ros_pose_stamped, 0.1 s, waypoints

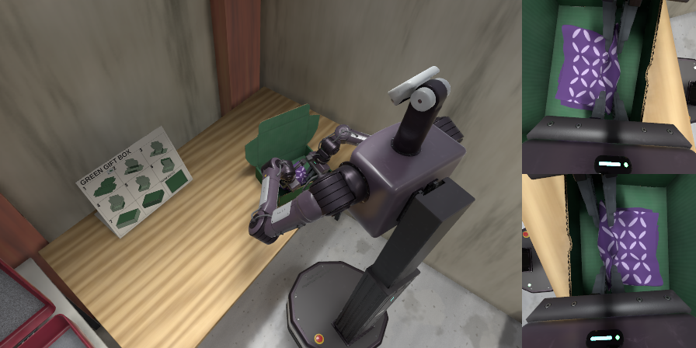R 454 -53 821, 13 36 -92, 99 3 15, 7. L 450 44 821, 18 -34 -92, -98 -6 -17, 11. Base. Camera -292 684 2073, 54 -34 -77, -52 -85 1
right_pose: {position: {x: 0.4544, y: -0.0526, z: 0.8207}, orientation: {x: -0.672, y: -0.714, z: -0.181, w: 0.078}}
right_gripper: {position: 0.0070}
left_pose: {position: {x: 0.4501, y: 0.0435, z: 0.8206}, orientation: {x: 0.703, y: -0.683, z: 0.185, w: 0.062}}
left_gripper: {position: 0.0114}
base: {forward: 0.0000, left: 0.0000, turn_left: 0.000}

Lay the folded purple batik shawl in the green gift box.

right_pose: {position: {x: 0.4606, y: -0.0540, z: 0.8147}, orientation: {x: -0.663, y: -0.717, z: -0.208, w: 0.053}}
right_gripper: {position: 0.0002}
left_pose: {position: {x: 0.4556, y: 0.0448, z: 0.8146}, orientation: {x: 0.696, y: -0.685, z: 0.210, w: 0.035}}
left_gripper: {position: 0.0001}
base: {forward: 0.0003, left: -0.0002, turn_left: 0.000}
